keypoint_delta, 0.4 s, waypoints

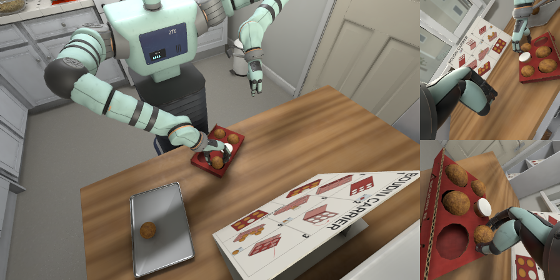R -2 589 371, 9 98 -19, 96 -3 26, 37, tips 13 10 105, 18 61 106, 3 60 106. L 139 466 579, 7 99 -11, -17 12 98, 0, tips 17 -37 68, 15 -39 104, 6 -36 62. Base. Camera 629, -4 78 62, 100 5 0

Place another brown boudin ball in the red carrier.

R500500500485500496515499504t500492500i500511500m500512500 L500500500t500500500i500499501m500500501 B500500500
